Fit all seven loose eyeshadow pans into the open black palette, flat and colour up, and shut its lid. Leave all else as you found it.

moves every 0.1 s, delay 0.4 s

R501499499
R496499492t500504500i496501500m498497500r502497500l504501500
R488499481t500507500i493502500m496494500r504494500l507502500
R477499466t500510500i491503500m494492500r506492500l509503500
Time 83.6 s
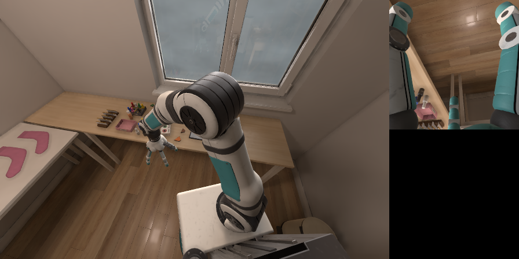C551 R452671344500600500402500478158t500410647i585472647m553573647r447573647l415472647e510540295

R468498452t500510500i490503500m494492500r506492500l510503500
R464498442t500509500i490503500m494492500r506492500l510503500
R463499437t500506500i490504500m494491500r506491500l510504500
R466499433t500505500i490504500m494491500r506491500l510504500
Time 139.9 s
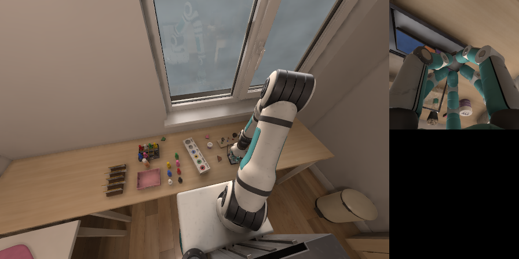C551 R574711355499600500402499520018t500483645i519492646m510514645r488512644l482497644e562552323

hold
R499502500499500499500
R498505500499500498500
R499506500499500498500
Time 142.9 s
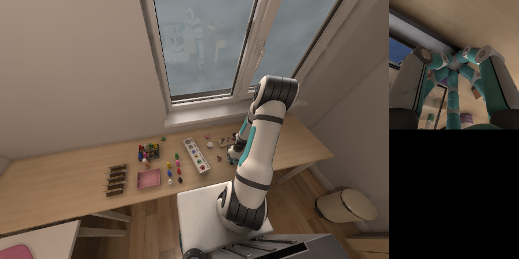C551 R572720357502600498402502520018t500483645i519492646m510514645r489512644l482497644e562559331

R500495499m501501500r498504501
R500490499t500497500i502499500m501502500r498504501l497499501
R500485498t500498500m501502500r499502500l498499500
R500487498
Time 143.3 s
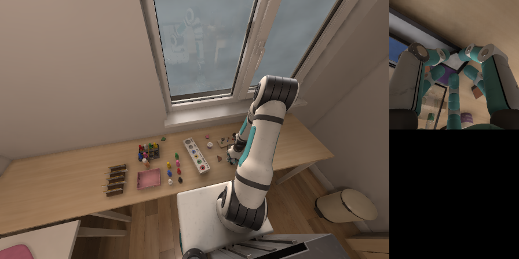C551 R572720357502600498402502520032t500475647i524492647m514520646r486519646l477493646e562559331

R501493499
Ri501500500
Rr500499500
hold
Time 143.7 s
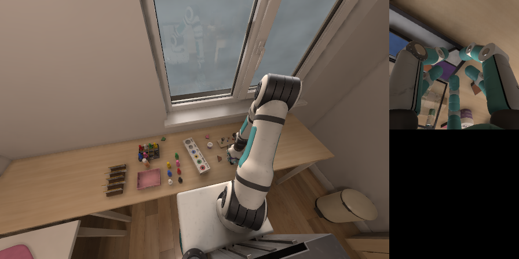C551 R572716357502600498402502520038t500473647i525492647m516521646r484523647l474492647e561556328

R500498499
R500496499
R499494499500505500500
R497493498500513500500
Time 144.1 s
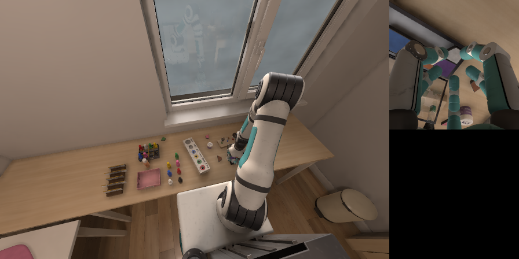C551 R572714357502600498402502520039t500473646i526492647m516522646r484523646l473491647e561555327

R495493496501522500500
R493494495501528500500
R492496495501531500500
R491498495501533500500
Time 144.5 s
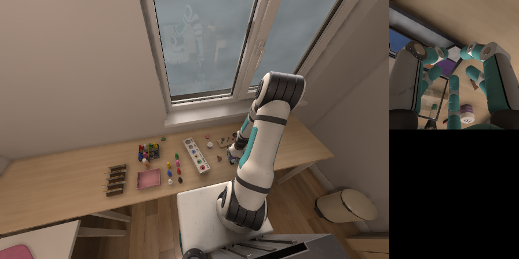C551 R572713357502600498403502525039t500473646i526492647m516522647r484522646l473491647e560554326

R491499495501535500500
R491499495500537500500
R490499496500538500500
R490499497501540500500
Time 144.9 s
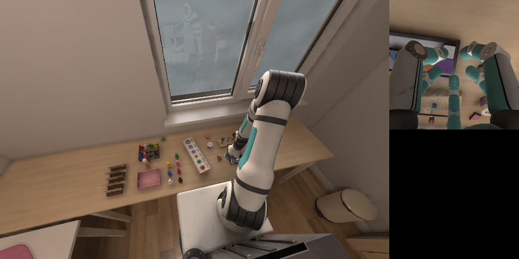C551 R569711355502600499421502562039t500473646i526492647m516522647r484522646l473491647e558552324

R490499499501541500500
R490499500501542500500
R490500501501542500500
R491500502501542500500
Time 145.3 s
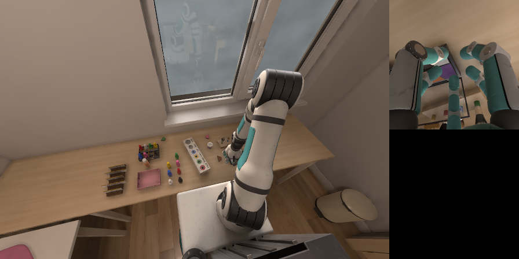C551 R564711353501600499465502594039t500473646i526492647m516522647r484522646l473491647e556551324

R491499503500543500500
R491499504500543500500
R491499504501542500500
R492499504501541500500
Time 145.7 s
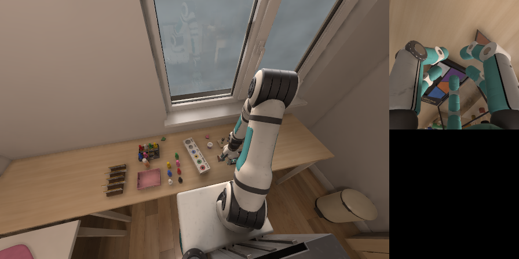C551 R560711354501600499526500597039t500473646i526492647m516522647r484522646l473491647e554551324

R492499505501541501500
R492500505501540501500
R492500505501538500500
R493501505500537500500
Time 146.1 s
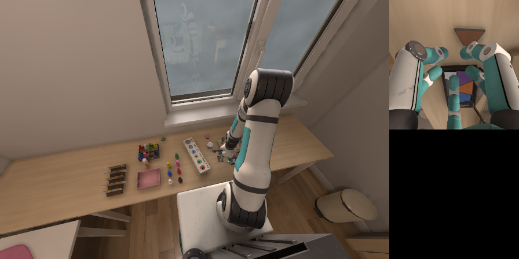C551 R556711356501600499577500564039t500473646i526492647m516522647r484522646l473491647e551551325

R493501505500535500500
R492502505500533500500
R493503504501531500500
R495505504501528501500
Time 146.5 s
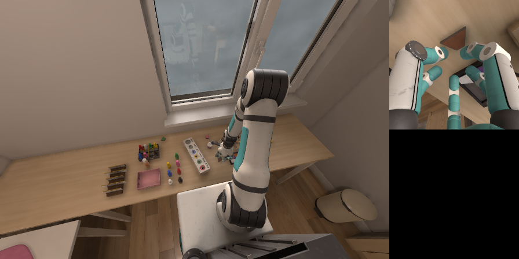C551 R553711358500600500599500511039t500473646i526492647m516522647r484522646l473491647e549552326

R497506502501521501500
R499506501500512500500
R500505499
R500503499500501500500
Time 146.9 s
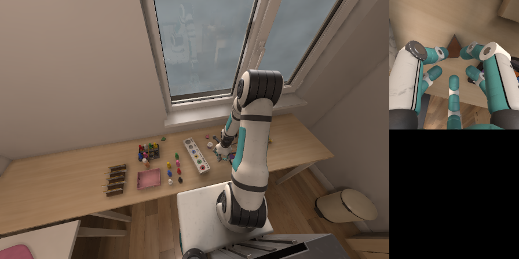C551 R550712361500600500593500464039t500473646i526492647m516522647r484522646l473491647e547553328

hold
hold
hold
R500508499i499500500
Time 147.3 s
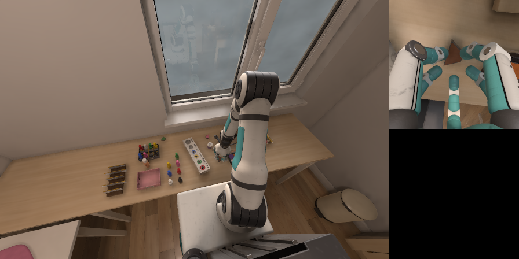C551 R549715361500600500587500450039t500473646i526492647m516522647r484522646l473491647e546555330

R500516500t500503499i494502498m497496498r503496498l505502498
R500517500t500501500i498500500m499499500r501500500l501501500
R500512500t500501500i498501500m499499500r501499500l502501500
R500506499t500504499i495502498m497496498r503496499l505502498
Rt500499500i499500500m501500500r499501500l500499500
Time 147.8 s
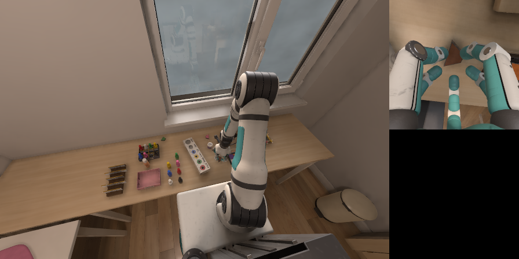C551 R549716361500600500587500450039t500473646i526492647m516522647r484522646l473491647e546556331

Rt500503499i496501498m498496499r502497499l504501499
Rt500500501i502499501m501501502r500501501l499499502
Rt500503501m498498501r501498501l502501501
Rt500503501m498498501r501498501l503501501
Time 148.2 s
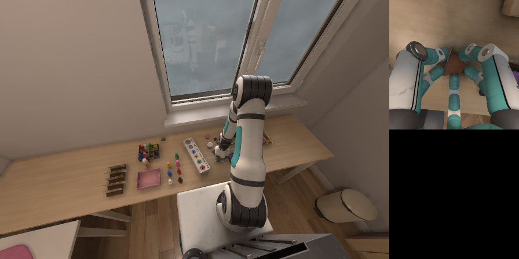C551 R549722361500600500587500450034t500475646i523493646m514520646r486520646l476492646e547561335

Rt500505500m497496500r500499501l504502500
Rt500502499i499500500m499499499r501499499l502501499
Rt500504498i494502498m496495497r504494497l506502497
Rt500505497i493503497m495493495r505493496l507503496
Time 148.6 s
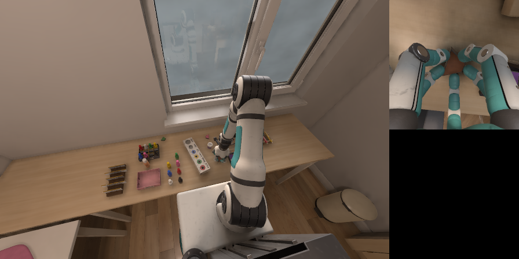C551 R549722362500600500587500450031t500477647i522493646m514518647r486519646l478493647e547561335

Ri494502497r504494497
Rm496495497
Ri495501498l506503497
Rt500504498i494502497m496495497r504494497l507504496
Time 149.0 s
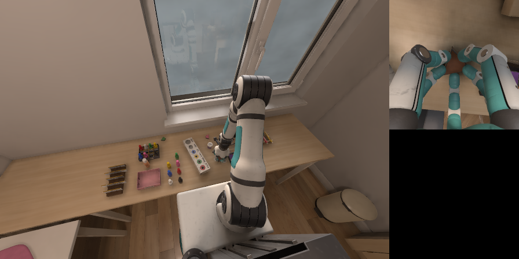C551 R549722362500600500587500450026t500479646i521493646m513517646r488517646l481493646e547561335

Ri493502496m495494496r504493496l508504495
R500500499t500505498m495493496
R500499499
hold
R501498499t500503498i494501497m496495497r503494497l506505497
R501497499t500502499i496501498m497496498r502496498l504504498
R501495499
